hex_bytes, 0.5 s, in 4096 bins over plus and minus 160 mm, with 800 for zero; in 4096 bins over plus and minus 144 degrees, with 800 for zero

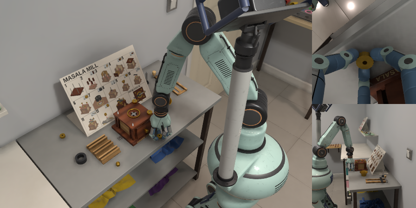R 35 1033 882, 0 100 0, -94 0 35, 20, tips 0 -17 146, 16 9 146, -16 9 147. Base. Camera 1049, 1 68 73, 100 -2 0

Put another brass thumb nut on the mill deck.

7FE7FE6048008007ACF6D800800800800800800800800800800800800
